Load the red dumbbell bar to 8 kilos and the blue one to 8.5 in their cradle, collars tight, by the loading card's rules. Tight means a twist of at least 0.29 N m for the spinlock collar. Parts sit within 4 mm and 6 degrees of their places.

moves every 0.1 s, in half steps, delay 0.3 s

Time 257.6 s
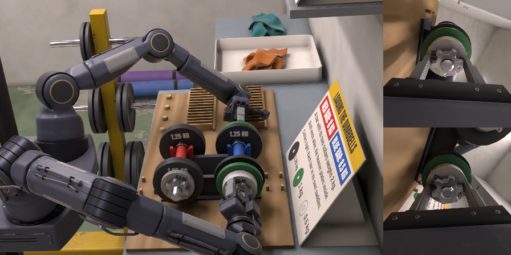C529 R517729576505500600439421503067e448687512 L520729647495500400530405499067e461682709

R498500501495500389500 L498502501505500611500
R498500501496500391500 L497500499504500609500
R498502501495500389500 L500500500505500611500e507488479
R497502499494500387500 L497500499506500613500
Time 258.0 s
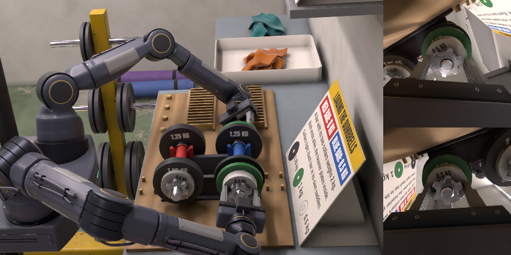C529 R517729576505500600402479505067e445692508 L520729647495500400584446496067e462681706

R497502499495498389500 L497502499507500610500
R498500501495498389500e490528494 L498502501505500611500
R498500501495500389500 L498502501505500611500
R498500501495500389500 L498502501504500609500
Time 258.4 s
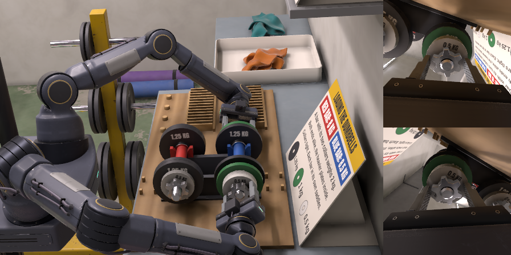C529 R517729576505500600421562504067e443697506 L520729647495500400595531495067e463679703

R497502499495500389500 L497500499505500611500
R498502501495500413500 L497502499505500587500
R498502501498500454500 L498500501502500546500
R498500501
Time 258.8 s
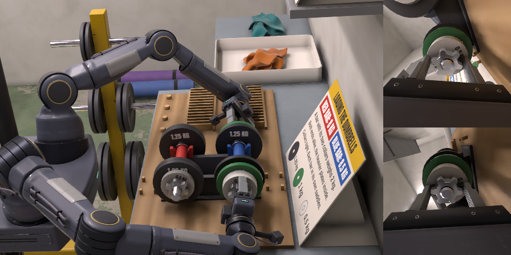C529 R516729576505500600488599500067e441703504 L520729647495500400546589497067e464678700

hold
R497500499500500500477 L498500501500500500477
hold
hold
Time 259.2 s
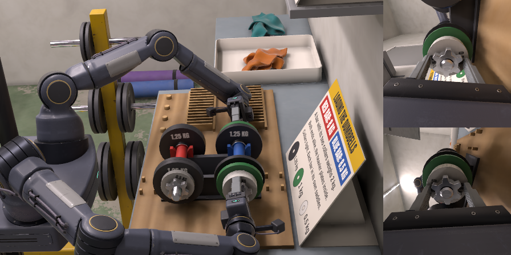C529 R517729576505500600518598499067e440706504 L520729647495500400517599499067e465678699

L497502499
hold
R498502501
hold
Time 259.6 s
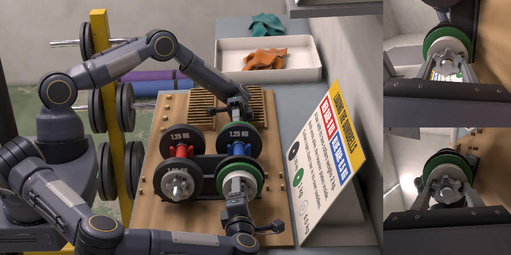C529 R516729576505500600518598499059e440706504 L520729647495500400517599499053e465678699

hold
R498502501501500524500 L499500498499500476500
R498502501503500565500e506484504 L499500498497500435500
R499502503504500598500 L499500498495500402500
R499502503505500611500 L499500498495500389500
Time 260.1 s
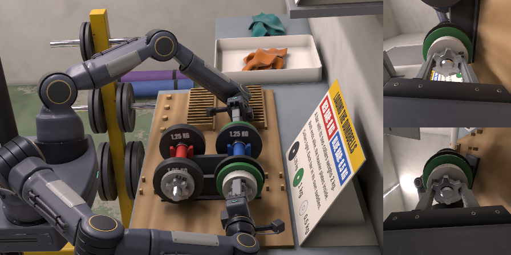C529 R517729576505500600517599499052e440706504 L520729647495500400518598499052e465678699

R499502503504500612500 L499500498494500387500e496500506
R499502503505500611500 L499500498494500387500
R499502503505500611500 L499500498495500389500
R499502503505500611500 L499500498495500389500
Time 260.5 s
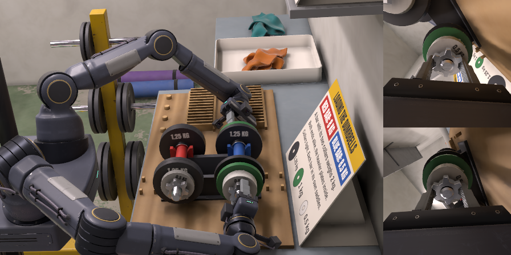C529 R517729576505500600461592502052e441702505 L520729647495500400568573496052e464678701

R499502503504500609500 L499500498495498389500
R499502503504500609500e512476512 L499500498495498389500
R499502503504500609500 L499500498495500389500
R499502503504500614500 L499500498494500387500
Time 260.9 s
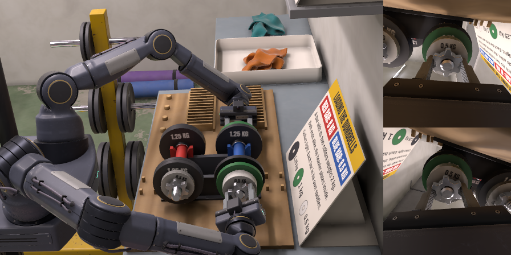C529 R517729576505500600404527505052e444696507 L520729647495500400600493495052e463679703

R499502503504498614500 L499500498494498387500
R499502503504498614500 L499500498494498387500
R499502503504498609500 L499500498493500390490e495506509
R496502502505498611490 L499500498495500389500
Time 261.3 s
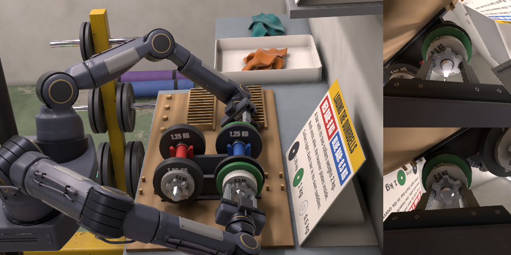C529 R517729576506500600413451505052e446691509 L520729647495500400566425496052e462681707

R498502501503498588500 L499500498494500411500
R498502501502498546500 L499500498497500453500
hold
hold
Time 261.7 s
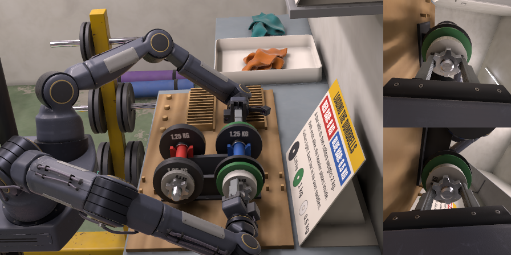C529 R517729576506500600471404501052e448687512 L520729647495500400495400500052e461682709

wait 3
R498502501500498500515 L499500498498500501515
hold
hold
L498502501
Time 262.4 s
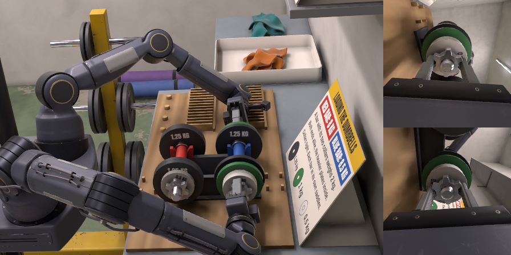C529 R517729576505500600483402501052e449686513 L520729647495500400482402501052e460683710

hold
R496500502499500498500
R496500502498500474500 L496502500502500523500
R497500499497500435500 L497502499505500564500
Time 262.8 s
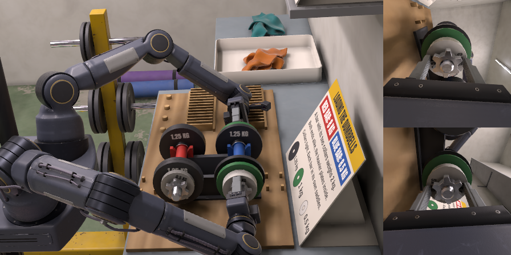C529 R517729576505500600483401501067e449686513 L520729646495499400482402502067e460683710

R497502499495500402500e493518486 L497500499505500598500
R497500499496500391500 L498500501505500611500
R498500501495500389500 L497500499505500611500
R498500501495500389500 L498502501505500611500
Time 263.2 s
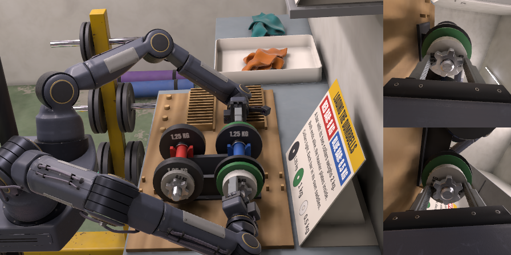C529 R517729577505500600464407502067e448686513 L520729647495500400502400500067e461683709

R498502501493500390500 L498502501506500608500
R497502499495500389500e488526486 L498500501505500611500
R497502499494500387500 L497500499505500611500
R499502498496500391500 L499502498506500608500
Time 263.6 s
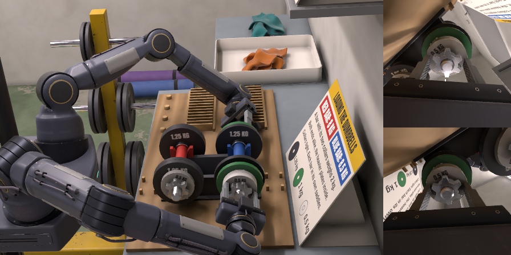C529 R517729577505500600405468505067e446690509 L520729647495500400578438496067e462681707

R498500501494498392500 L499500498506500608500
R498500501494498392500 L498500501505500611500
R498500501494500387500 L498500501504500614500e506492481
R497502499495500389500 L497502499505500611500
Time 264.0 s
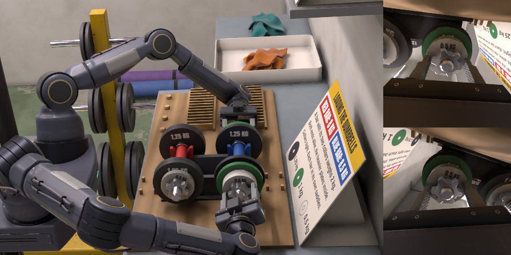C529 R517729576505500600410544505067e444696507 L520729646495500400599511495067e463679704

R498500501495500389500 L497502499506500608500
R498500501495500389500e491534495 L498500501505500611500
R498500501495500413500 L498502501505500587500
R497502499497500453500 L498502501503500547500
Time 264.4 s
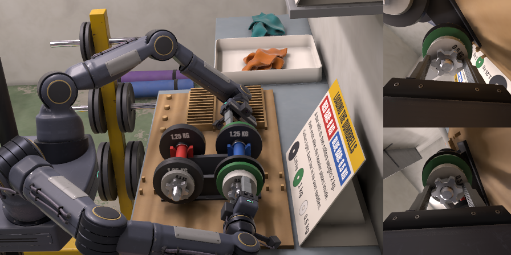C529 R517729576505500600459591502067e442701505 L520729646495500400569572496067e464678700

hold
hold
R498500501501500502477 L497500499499500498477
hold
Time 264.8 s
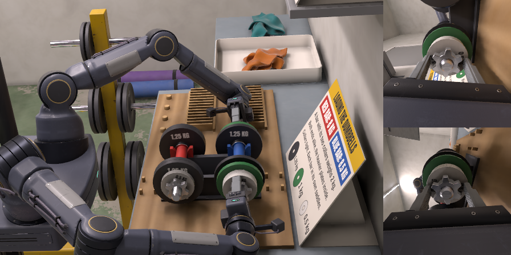C529 R517729576505501600518598498067e440706504 L520729647495500400517599499067e465677699

hold
hold
hold
hold
R498502501502500521500 L498500501499500476500
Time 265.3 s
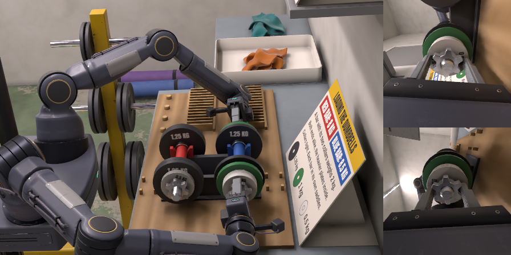C529 R517729576505500600517598499053e440706504 L520729646495500400517598499060e465677699

R498502501502500564500 L498500501497500435500
R498502501505500598500 L498500501495500402500
R499502503506500613500 L500500500495500389500
R499502503504500614500 L500500500494500387500
